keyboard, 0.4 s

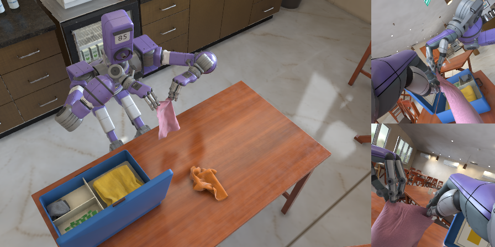R -96 1106 1035, 56 79 -23, 56 -57 -60, 0, tips 15 40 126, 22 51 126, 3 47 126, -13 47 122. L -26 1118 1100, -43 78 -45, 53 62 58, 0, tips 15 -39 125, 22 -52 126, 4 -50 126, -13 -47 122. Base. Camera 1486, 3 77 64, 100 -3 0

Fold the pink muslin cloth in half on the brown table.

R> r6 w1 j1 L> d1 f3 s4 i1 q15
